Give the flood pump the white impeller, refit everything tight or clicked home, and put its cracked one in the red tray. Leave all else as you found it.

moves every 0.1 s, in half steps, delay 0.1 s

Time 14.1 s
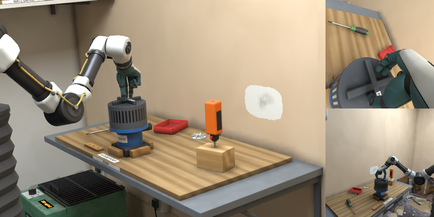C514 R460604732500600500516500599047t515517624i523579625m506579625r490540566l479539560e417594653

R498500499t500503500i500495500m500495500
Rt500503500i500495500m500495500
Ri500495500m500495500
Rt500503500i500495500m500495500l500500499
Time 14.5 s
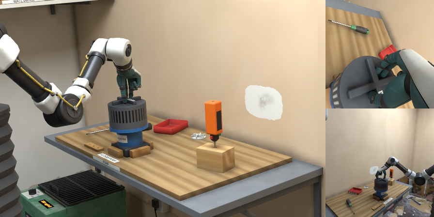C514 R460606732500600500516500599035t515522624i523572625m506573625r490540567l479539560e417595652

Rt499503500i500501500m500495500
Rt500503500m500498500
Rt501515497i499491498m500493498r500500498l501500499
Rt503529490i499483495m499487494r500500497l501500497
Rt502527491i499484496m499486494
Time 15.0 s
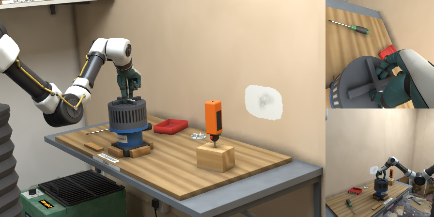C514 R460606732500600500516500599027t515527624i523569625m507569625r490540564l479539558e417595652

Rt503530489i499484496m499485494r500500497
Rt503529489r500500497l501500498
Rr500500497l501501498
R496494500r500500497l501501498
R496488500r500500497l500500498
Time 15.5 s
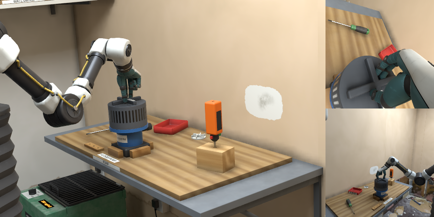C514 R460606732500600500516500599027t516527624i523569625m507569625r490540561l479540555e417595652

R496480500
R496474500t504533486i498482494m499483493r500501497l500500498
R496466500t504537483i498479493m499481492
R495468496t505540480i498477492m498479490
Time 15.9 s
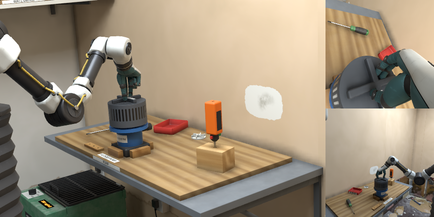C514 R460603733500600500516500599026t516527624i523569625m507568625r490540558l479540553e417594653

R497476497t504536483i498480493m498481491r499501499l500501499
R498482499t505540480i497478492m498479490
R500486500r500501499
Rr500502499l500501499
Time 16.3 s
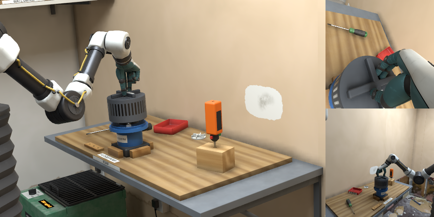C514 R460599732500600500516500599025t516528623i522568625m508568624r490541557l479541552e418593654

Rt505539481
hold
hold
R496474500t504533486i500482495m497483493
R496450500t503528489i500485495m498485494
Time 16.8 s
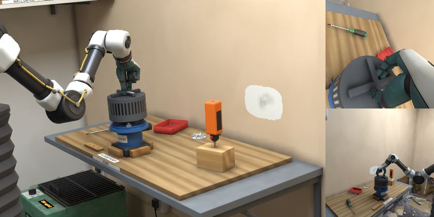C514 R460598732500600500516500599025t516528623i522568625m507568624r490543556l478542551e418592654

R497428501t502524491i500486496m498487495
R502426496t501522493i500488497m499488496
R522430486t501520493i500489497m498489496
R547444473t501519494i500490498m499490497
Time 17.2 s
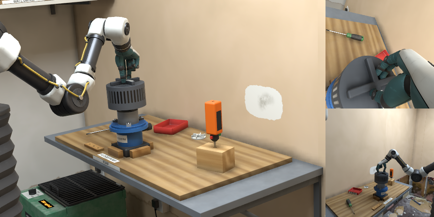C514 R461586732500600500516500599026t516527624i523568625m507568625r490543556l478542551e421588658

R577466460i500491498m499491497
R592488452t501518495
R595512451t501517495i500491498
R583534457
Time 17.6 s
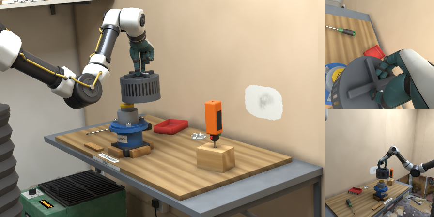C514 R477581724500600500516500599027t515526624i523568625m507569625r490543556l478542551e433580652

R567564464i500492498
R555584470t501517495
R548596471
R550598472
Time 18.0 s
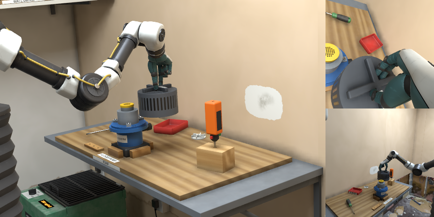C514 R492598717499600500516500599027t515526624i523568625m507569625r490543556l478542551e439580640

R550598472
R549596474
R544592476
R536586479
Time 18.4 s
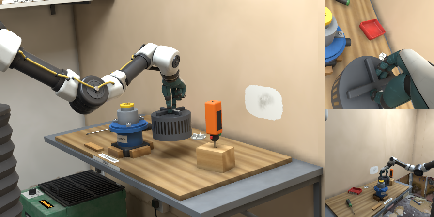C514 R501616712499600500516500599027t515526624i523568625m507569625r490543556l478542551e439581638

R522566486
R510548493
R502530496
R497520497
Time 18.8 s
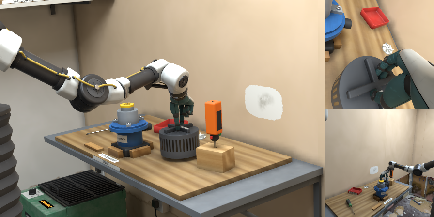C514 R506630710499600500516500599027t515526624i523568625m507569625r490543556l478542551e439580640

R496506498
Rt501516496m498491497
hold
hold
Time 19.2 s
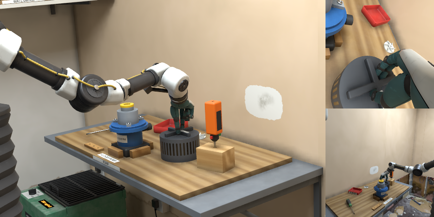C514 R506632710500600500516500599027t515526624i523568625m507568625r490543556l478542551e438580641

R496496498t501509498i500496499m500496498
Rt500501500i500501500m501500500
Rt500498500i500502500m501503500
R496494498t500496500i500504500m500504500
R496482498t500494500i500506500m499506500r500499502l500499501
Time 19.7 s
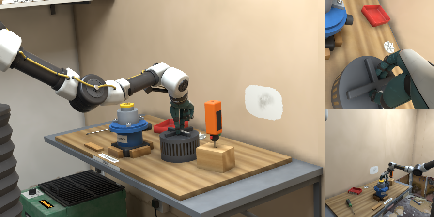C514 R506632710500600500516500599032t515524624i523570625m507571625r490543556l478542551e438580641

R499468497t500497500i501503500m499502500r500498503
R507450485500506500500t500496500i501504500m500504500r500498506l501498505
R520438472500512500500t500495500i501504500m500504500r500500504l501499504
R533430451500520500500r500500503
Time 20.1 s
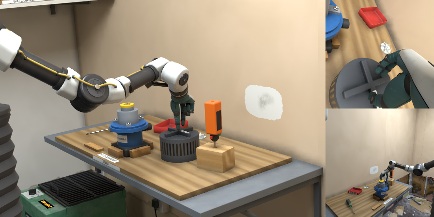C514 R508626708500600500518500598041t515519624i524575625m507575625r490541560l478540554e439580639

R543424438500528500500t500495500i500505500m500505500r500500502l500500502
R549422430500532500500i500503500r500500502
R552420429500532500500t500495500i500504500m500504500r500500502l500500502
R554420430500532500500i500503500r500500502l500500502
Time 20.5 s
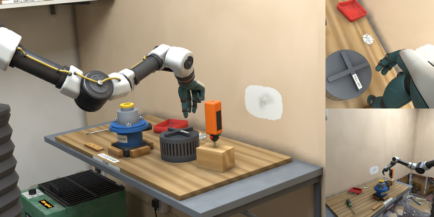C514 R518609694500600500539500592053t515513624i524581625m507581625r490541563l478540557e446575626

R551422431500532500500t500495500i500504500m500504500r500500502
R550424433500532500500i500503500l500500502
R548430434498530499500t500497500i500503500m500504500r500499501
R543448440498526499500
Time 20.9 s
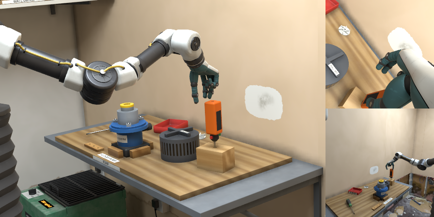C514 R529595681500600500558500581061t515509624i524585625m507585625r490541565l478540559e451567619

R537468447500520500500
R522486466i500501500
R507492485500504500500
hold
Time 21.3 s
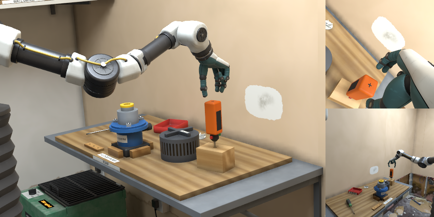C514 R535592674499600500565500576063t515508624i524586625m507587625r490540566l478540559e452563616

hold
hold
hold
R497524497t500501500i500499500m500499500
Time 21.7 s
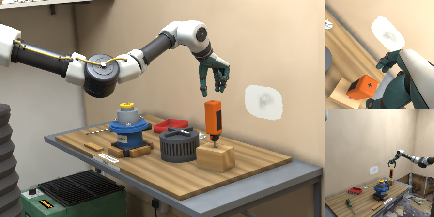C514 R535591674499600500566500576064t515508624i524586625m507587625r490540566l478540559e452563616

R497550497m499500500
R497566497t500507500i500497500m500497500l501500500
R498562499t500503500i500496500m500496500
R496560498t500510500i499495500m500495500r500500499l501500499
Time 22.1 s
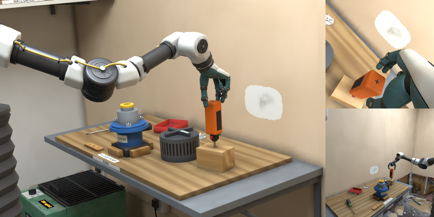C514 R535603673499600500565500576057t515512624i524583625m506584625r490540566l479540559e451567616

R496558500t500501500i500498500m500497500r500500501l500499500
R496550498t500505500i500497500m500498500r500501500
R496538498t500497500i501500500r500500501
R495518498
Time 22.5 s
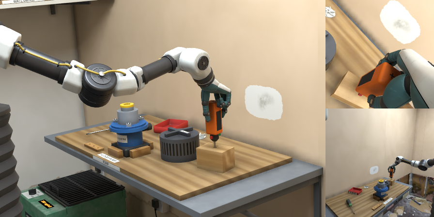C514 R535613673499600500565500576050t515516624i524580625m506581625r490540566l479539559e449570617

Ri500501500
hold
Rt500505500i499495500m500495500
Ri500495500
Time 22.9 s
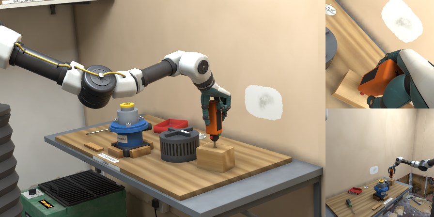C514 R535615673499600500565500576053t515513624i524581625m506581625r490540566l479539559e449571618

Ri500495500m500495500
Rt500504500i500495500m500495500
Rt500504500i500495500m500495500
Ri500495500m500495500
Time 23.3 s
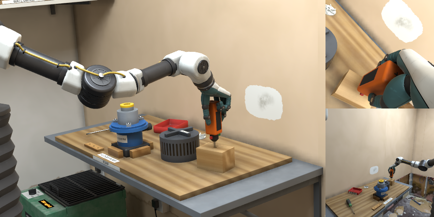C514 R535615673499600500565500576040t515519624i524573625m506573625r490540566l479539559e449571617

Rt500506499i500497499m500497499
Rt502522495i499490498m499490497r500500497l500501498
Rt503537488i498483496m499484494l501500497
Rt504541485i498480495m499481493r500500497l501501497
Rt504541484i498478494m499479492r500500497l501501497
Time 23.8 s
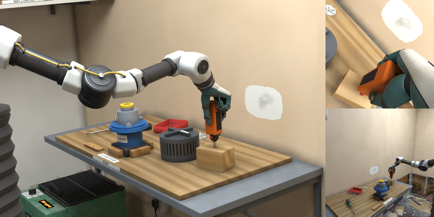C514 R535615673499600500565500576036t515522624i524572625m506572625r490540564l479539557e449571617

Rr500500497
Rr500500497l500500498
Rm500479492r500500497l500500498
hold
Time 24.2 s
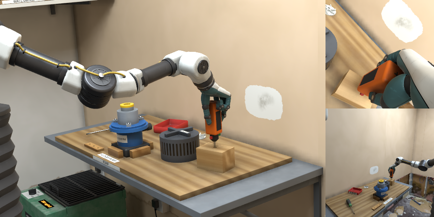C514 R535615673499600500565500576035t515521624i524572625m506572625r490540560l479540554e449571617

R497496501501498498500r500501497l500501498
hold
R496496500
Rr499501498l500501499
R496496498
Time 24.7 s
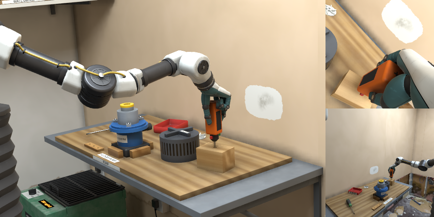C514 R535615673500600500565500576035t515522624i525572625m506572625r491541558l479541552e449571618

R496490498
R496482498r500502499l500500499
R496464498
R496444498
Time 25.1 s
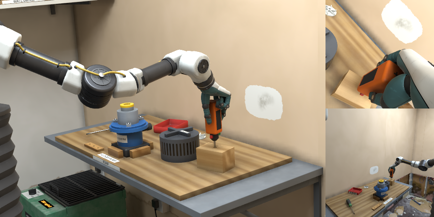C514 R535614673500600500565500576035t515521624i525572625m506572625r490542556l478542551e449571617

R496426500
R496418500
R489416506
R476422518
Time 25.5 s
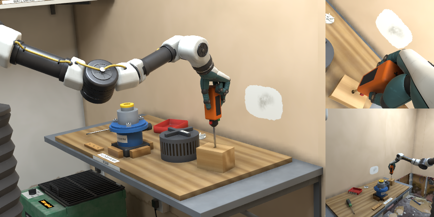C514 R535601673500600500565500576035t515521624i525572625m506572625r490543556l478542551e451567615

R458432538
R441450557
R426466572
R421474576
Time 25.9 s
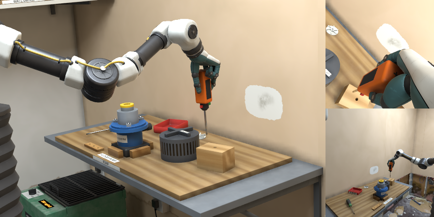C514 R527589682500600500565500576035t515521624i525572625m506572625r490543556l478542551e451566616

R420478580t506541483i496478493
R421480578
R421480578
R421480576
